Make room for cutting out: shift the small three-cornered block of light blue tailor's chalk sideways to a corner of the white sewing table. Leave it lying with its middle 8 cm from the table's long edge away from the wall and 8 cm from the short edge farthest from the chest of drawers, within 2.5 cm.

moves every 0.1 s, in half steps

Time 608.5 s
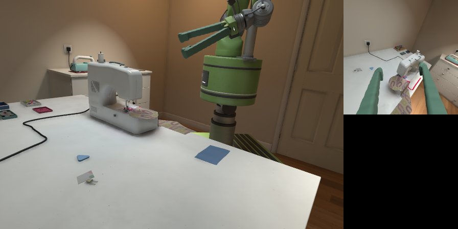C517 R508499484410542511493461592140e584380523

hold
R500504500
R500518500e500518500
R500534500e500534502
R500546500e500546498
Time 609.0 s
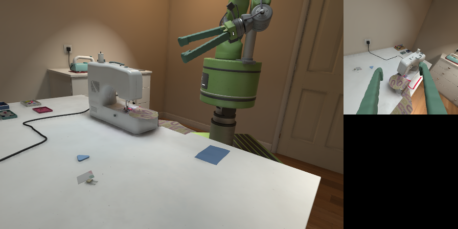C517 R508504484410542511493461592140e584384522

R500552500e501548492
R500546500e499544496
R500542500e500540500
R500538500e500538502
R500538500e500538502
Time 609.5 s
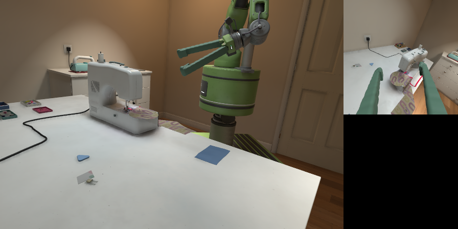C517 R508517484410542511493461592140e584397521

R500532500e501536506
R500520500e499526510
hold
hold
hold
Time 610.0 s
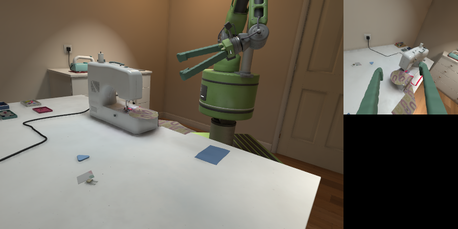C517 R508520484410542511493461592140e584402523

hold
hold
R491502493500500500460
R480502485498500500460
R461506471498500498460
R447510457495500497500
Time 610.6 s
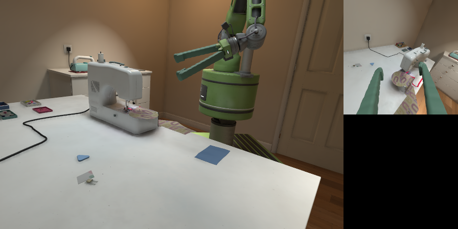C517 R504521480410542511493462592134e582403521

R435518445493500497460
R428524438492500497460
R426532436489498495460
R426538438489498494460
R431544439487498494466
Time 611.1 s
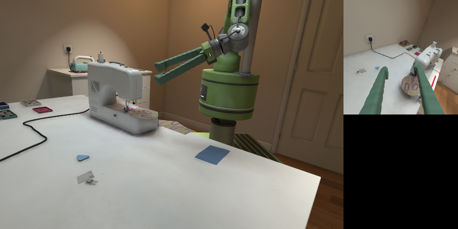C517 R484528464412547509493469595100e570412513

R432550437487498496500
R433554439487498496500
R435556441487498494500
R435558443487496494500
R437562444485496494500
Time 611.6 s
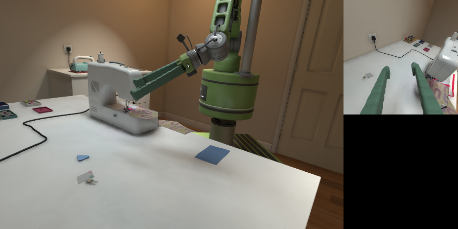C517 R466543448415552504493480598082e557426504

R440566446485498494500
R442568446487498494500
R442570448487498494500
R442570450487498494500
R443572452487498496500
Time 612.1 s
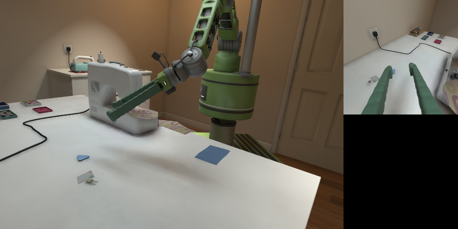C517 R449561434418558499493491599066e546446497

R444574451489498495500
R445574453489498495500
R445572457490496497500
R450566465494496499500
R458558472496498499500
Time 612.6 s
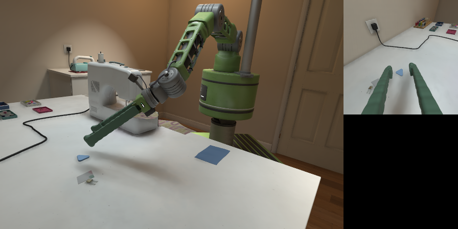C517 R434581423420560495493498600066e537471494

R466546477
R473538484
R482526488
R489514492
R495506495
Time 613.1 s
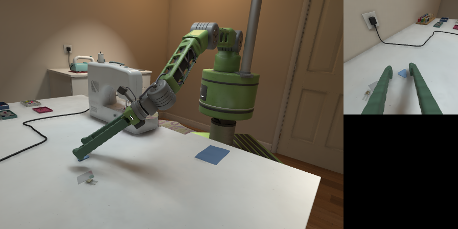C517 R427589419421561494492499600066e534487495

hold
hold
hold
R500500500
R498504502
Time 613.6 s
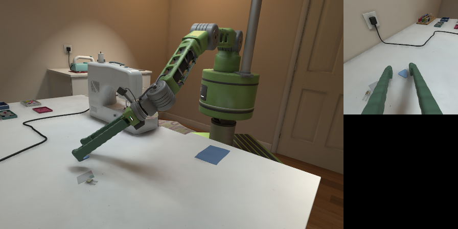C517 R427590419421560494492500600066e534488495

R496506503500498500500
R496508503
R496508503
R496508503
R494508503500498500500
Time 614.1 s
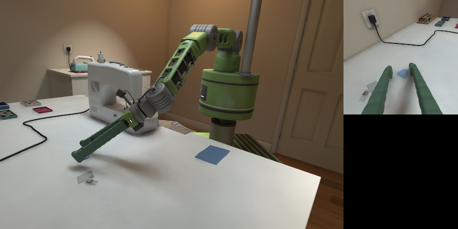C517 R426592420421560493491500600066e533489495

R494508501
R494508501
R496508501
R496508501
R496508501
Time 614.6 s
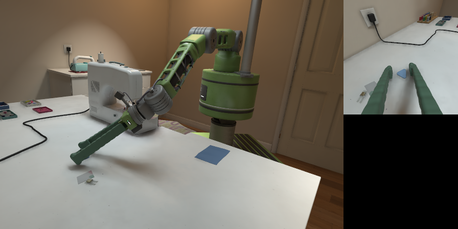C517 R425594420421560492490500600066e532491496

R496508501
R496506499
R496504499
R496506499
R496508501
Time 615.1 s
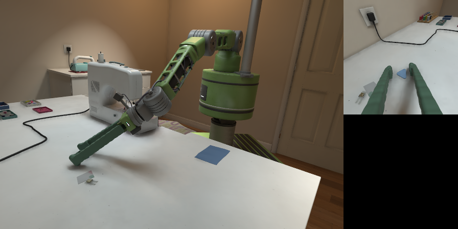C517 R424595420421560492490500600066e532494496

R500500500
hold
hold
hold
hold
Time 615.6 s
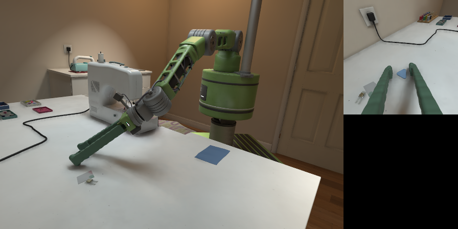C517 R424595420421560492490500600066e532493496

hold
R500502500500500500463
hold
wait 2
R500502502
hold
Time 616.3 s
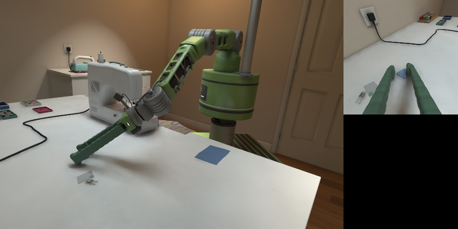C517 R424595420421560492490500600042e532493496

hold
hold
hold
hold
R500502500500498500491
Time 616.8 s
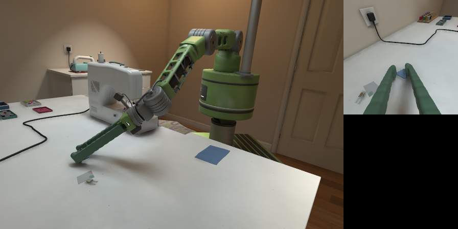C517 R424595420421560492490500600036e532493496

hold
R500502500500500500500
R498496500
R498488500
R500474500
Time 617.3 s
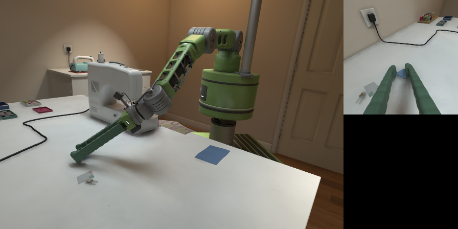C517 R424593420421560492490500599036e532491496

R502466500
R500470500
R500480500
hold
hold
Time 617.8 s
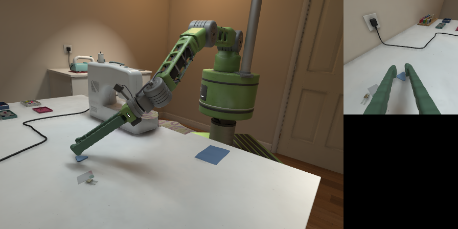C517 R424588420421560492490500599030e532485496

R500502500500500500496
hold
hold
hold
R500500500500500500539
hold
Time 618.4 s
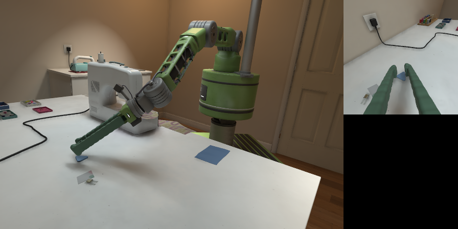C517 R424588420421560492490500599033e532485496

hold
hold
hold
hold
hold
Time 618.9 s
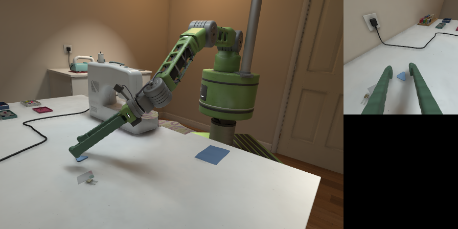C517 R424588420421560492490500599066e532485496

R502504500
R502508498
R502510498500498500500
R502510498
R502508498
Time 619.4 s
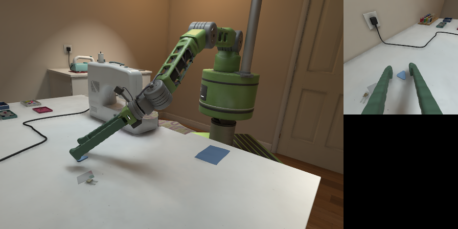C517 R425590420421560491489500599066e532486496

R501510496500498500500
R500510498
R498510500
R498510498500498500500
R498510498
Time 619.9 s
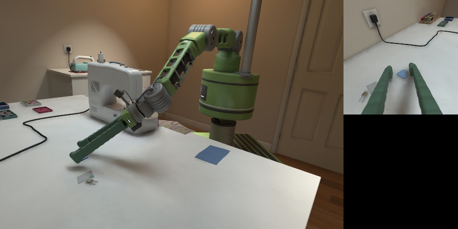C517 R425593419421560490488500599066e532489496

R498508498
R498508498
R496508499
R496508499
R496508499
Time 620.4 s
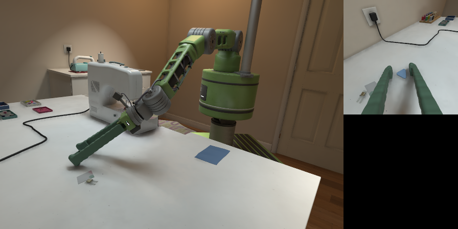C517 R424595419421560490487500599066e532492496

R496506499
R498506500
R496508501
R500502500
hold
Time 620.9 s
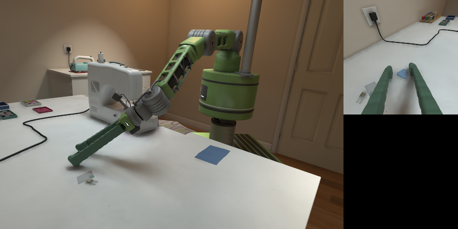C517 R423595419421560490487500599066e531493496

hold
hold
hold
hold
R500502502500500500490
R500502502500500500490
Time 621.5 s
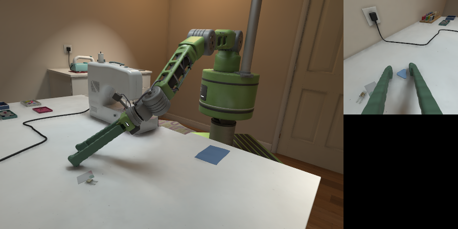C517 R423595419421560490487500599066e531493496

R500502502500500500463
hold
hold
R500502500
hold
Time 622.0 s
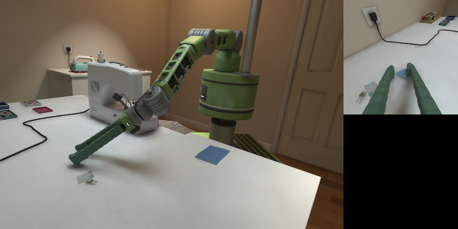C517 R423595419421560490487500599047e531493496

hold
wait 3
R500502498500500500492
hold
hold
R500500498
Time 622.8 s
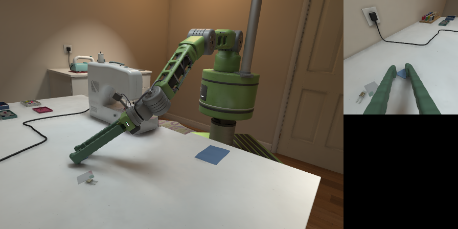C517 R423595419421560490487500599035e531493496

R500494498
R500482498
R500468500
R500466500
R500474500
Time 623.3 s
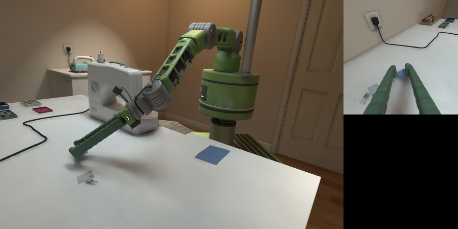C517 R423589419421560490487500599035e531487496

R500486500
hold
hold
R500500500
hold
R502498500500498500500
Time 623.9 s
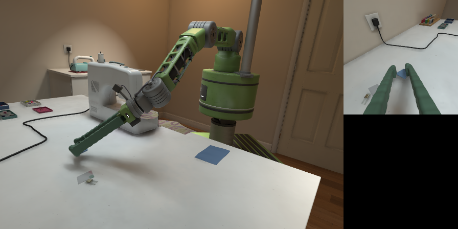C517 R423588419421560490487500599035e531485496

R510494501502496498500
R522488501505492495500
R540482498511486490500
R558480496514480488500
R572480498516474486500
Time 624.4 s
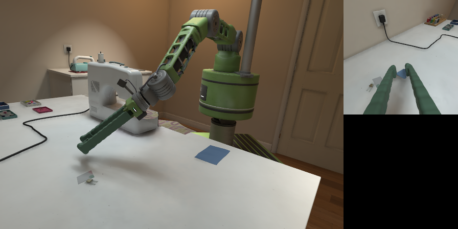C517 R432584418425565485476494597035e533472496

R581484498516472486500
R587486498516470486500
R590490495514468486500
R590490495512468486500
R592492497512466486500
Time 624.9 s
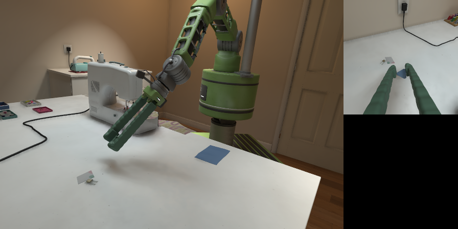C517 R455580417439575474448487584035e539451499

R594494496510466486500
R596494496508466489500
R598496494508466489500
R598496496506464489500
R598498496505464489500
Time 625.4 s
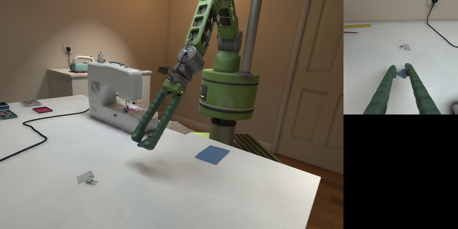C517 R482579415457582464423487562035e545437502

R600498496505464489500
R602500495503464490500
R587500498501468492500
R555500500499480494500
R531504504499490496500
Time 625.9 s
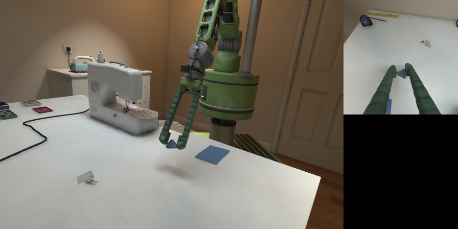C517 R505578413474586455408492538035e550430504

R520504501499492496500
R520500499500492498500
R520500499500492498500
R520502501500494498500
R520502499500494498500
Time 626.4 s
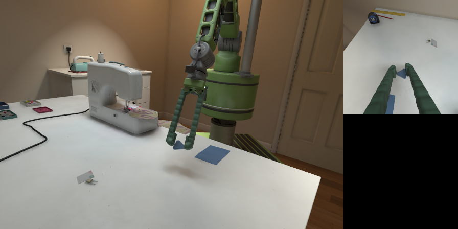C517 R510578413479586454405494531035e551429505

R520500499500492498500
R520500499500492498500
R536500499498488498500
R570500498497476496500
R594500496495468495500
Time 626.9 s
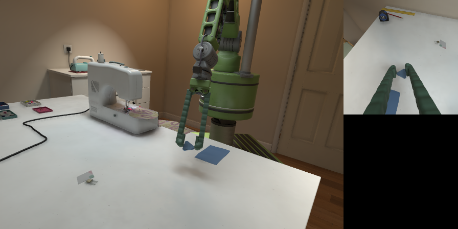C517 R521578413487586451402496519035e553428505

R605502497493464493500
R605504497493464493500
R605504497493464493500
R605504497491464493500
R604506495489464494500
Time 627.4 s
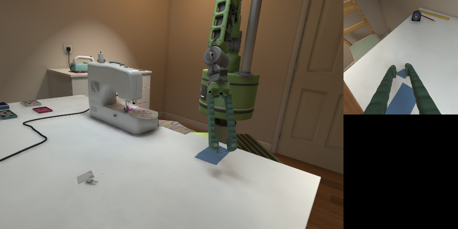C517 R549578411508583444401501486035e558427504

R604508495489464492500
R604508495489464492500
R605508497487464494500
R605512497487466494500
R602514495485466492500
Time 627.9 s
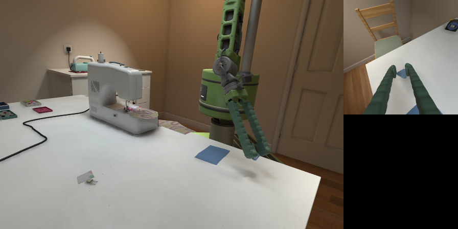C517 R578580409531575442411502455035e563432499

R600518496485466492500
R596520496485470492500
R588524495485474494500
R572530498489480495500
R556536498495486497500
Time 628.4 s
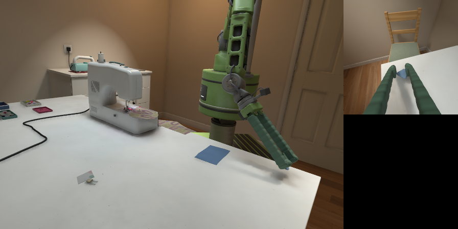C517 R603587408550566444426499433035e569443491

R540538498500492498500
R526534498500496498500
R512528500500498500500
R504520501
R502512500502500500500
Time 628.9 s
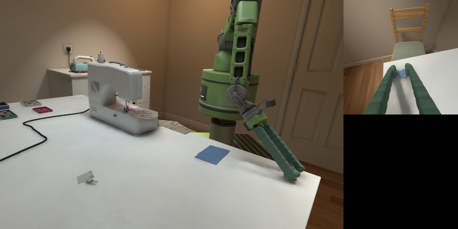C517 R609595408553565446429499430035e571451488

R500506500
hold
hold
R500500500500500500500
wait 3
R500500500500500500531
hold
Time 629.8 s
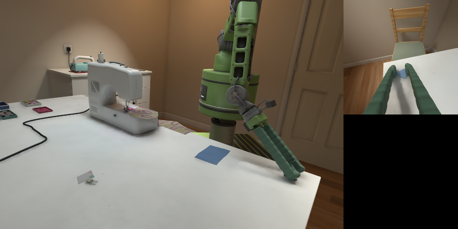C517 R610595408553565446429500430035e571451488

hold
hold
hold
hold
hold
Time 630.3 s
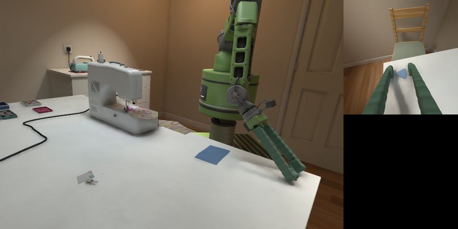C517 R610595408553565446429500430062e571451488

hold
hold
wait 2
R500494500
R498480502500500502500
R495460505
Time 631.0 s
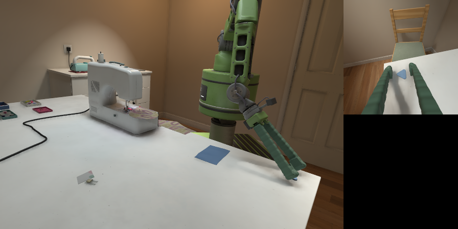C517 R609592408553566446429499430066e571449488

R493442509502500502500
R486432514
R479428521502500502500
R475436524505500503500
R479450523
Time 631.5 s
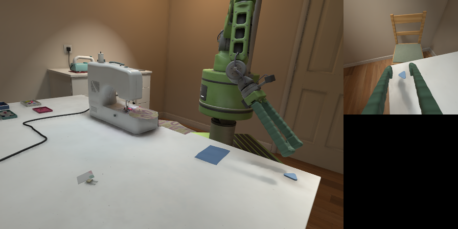C517 R604574413551568447428499430066e570432497

R484470516
R489484510
R495494505
hold
hold
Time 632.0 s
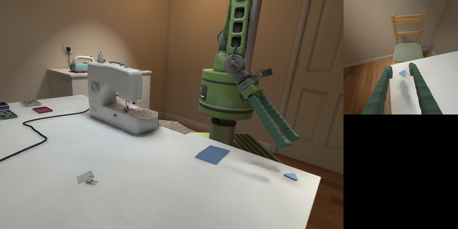C517 R602571415551568448429500430066e569428500

hold
hold
hold
hold
hold
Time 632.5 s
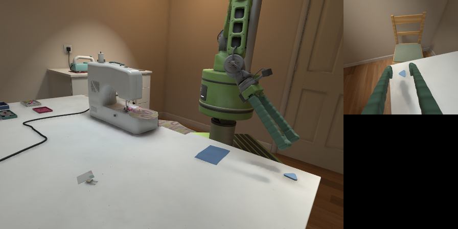C517 R602571415551568448429500430066e569428500

hold
hold
hold
hold
hold
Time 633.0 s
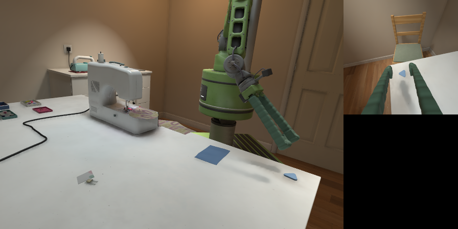C517 R602571415551568448429500430066e569428500

done
